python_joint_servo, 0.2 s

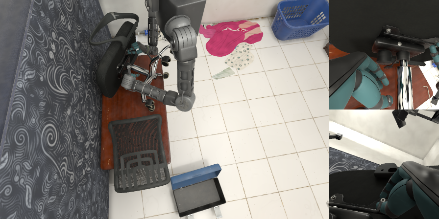R joints -8 27 -68 78 -136 -98 134, 281 -100 685, 99 11 8, -9 4 100, 2, tips 16 34 124, 17 57 125, 7 45 63, -10 43 56. L joints 2 41 -35 115 64 -73 33, 288 94 667, -69 -38 -62, -73 42 55, 22, tips 15 -29 124, 21 -66 126, 4 -66 125, -12 -66 122. Torso joints 243. Base. Camera 322 795 1839, -12 -32 -94, -95 32 1
right.servo_j([-0.145, 0.479, -1.187, 1.368, -2.379, -1.715, 2.345])
right.gripper.move(0.002)
right.move_thumb(0.016, 0.034, 0.124)
right.move_index(0.017, 0.057, 0.125)
right.move_middle(0.007, 0.045, 0.063)
right.move_ring(-0.010, 0.043, 0.056)
left.servo_j([0.038, 0.714, -0.617, 2.009, 1.119, -1.279, 0.573])
left.gripper.move(0.022)
left.move_thumb(0.015, -0.029, 0.124)
left.move_index(0.021, -0.066, 0.126)
left.move_middle(0.004, -0.066, 0.125)
left.move_ring(-0.012, -0.066, 0.122)
torso.move(0.243)
base.move(0.000, 0.000, 0.000)

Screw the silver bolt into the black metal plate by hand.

right.servo_j([-0.146, 0.480, -1.186, 1.369, -2.377, -1.715, 2.341])
right.gripper.move(0.013)
right.move_thumb(0.015, 0.026, 0.124)
right.move_index(0.015, 0.066, 0.125)
right.move_middle(0.007, 0.044, 0.068)
right.move_ring(-0.010, 0.042, 0.061)
left.move_thumb(0.015, -0.028, 0.124)
left.move_middle(0.004, -0.066, 0.124)
